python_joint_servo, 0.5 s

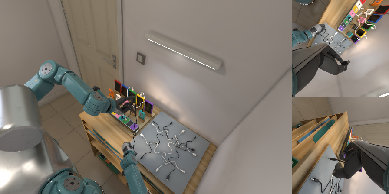R joints 56 65 -82 124 25 -30 -10, 457 -196 879, 63 -11 -77, 17 99 0, 16, tips 17 25 107, 17 69 108, 7 43 74. L joints 131 -9 -91 86 72 -81 -87, 499 -142 1278, 99 -17 0, 2 7 100, 3, tips 17 -33 124, 17 -58 125, 7 -45 63. Torso joints 320. Base. Camera 101 -485 1843, 58 39 -71, 63 -77 9
right.servo_j([0.969, 1.135, -1.425, 2.159, 0.430, -0.530, -0.169])
right.gripper.move(0.016)
right.move_thumb(0.017, 0.025, 0.107)
right.move_index(0.017, 0.069, 0.108)
right.move_middle(0.007, 0.043, 0.074)
left.servo_j([2.294, -0.161, -1.586, 1.505, 1.253, -1.406, -1.518])
left.gripper.move(0.003)
left.move_thumb(0.017, -0.033, 0.124)
left.move_index(0.017, -0.058, 0.125)
left.move_middle(0.007, -0.045, 0.063)
torso.move(0.320)
base.move(0.000, 0.000, 0.000)

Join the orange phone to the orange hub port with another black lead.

right.servo_j([0.805, 1.116, -1.339, 2.149, 0.124, -0.485, -0.093])
right.gripper.move(0.010)
right.move_thumb(0.017, 0.031, 0.105)
right.move_index(0.017, 0.064, 0.106)
right.move_middle(0.006, 0.043, 0.074)
left.gripper.move(0.000)
left.move_thumb(0.020, -0.058, 0.115)
left.move_index(0.020, -0.034, 0.114)
